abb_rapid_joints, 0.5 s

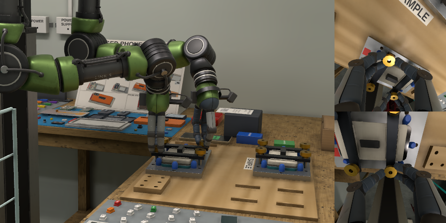R joints -37 -11 109 36 -81 114, 315 35 63, 0 0 -100, 21 -98 0, 17, tips 0 -18 144, 12 16 146, -12 15 145. L joints -7 -12 110 32 -74 125, 420 124 63, 0 0 -100, 50 -86 0, 16, tips 0 17 144, 12 -17 146, -12 -16 146. Torso joints 731. Base. Camera 669 -1224 411, -25 95 -20, 97 26 3
T_ROB_R: MoveAbsJ [-37.0,-10.9,109.0,36.0,-80.8,114.4], vmax, fine, tool0;
T_ROB_R: g_MoveTo 16.6;
T_ROB_R: Set_thumb [0.0,-18.5,143.5];
T_ROB_R: Set_index [11.5,15.9,146.1];
T_ROB_R: Set_middle [-11.5,14.6,145.5];
T_ROB_L: MoveAbsJ [-6.8,-11.6,109.6,32.2,-73.9,124.6], vmax, fine, tool0;
T_ROB_L: g_MoveTo 16.4;
T_ROB_L: Set_thumb [0.0,16.6,143.8];
T_ROB_L: Set_index [11.5,-17.4,146.1];
T_ROB_L: Set_middle [-11.5,-16.4,145.6];
Set_torso [731.1];
Set_base [0.0,0.0,0.0];

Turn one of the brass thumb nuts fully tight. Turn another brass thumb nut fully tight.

T_ROB_R: MoveAbsJ [-44.3,-16.0,113.3,11.7,-58.4,161.4], vmax, fine, tool0;
T_ROB_R: g_MoveTo 1.5;
T_ROB_R: Set_thumb [0.0,-6.5,139.5];
T_ROB_R: Set_index [11.5,3.6,141.9];
T_ROB_R: Set_middle [-11.5,3.5,141.5];
T_ROB_L: MoveAbsJ [-4.8,-3.4,101.7,40.3,-104.3,85.7], vmax, fine, tool0;
T_ROB_L: g_MoveTo 1.1;
T_ROB_L: Set_thumb [0.0,-2.7,135.4];
T_ROB_L: Set_index [11.5,1.3,138.8];
T_ROB_L: Set_middle [-11.5,-1.3,140.0];
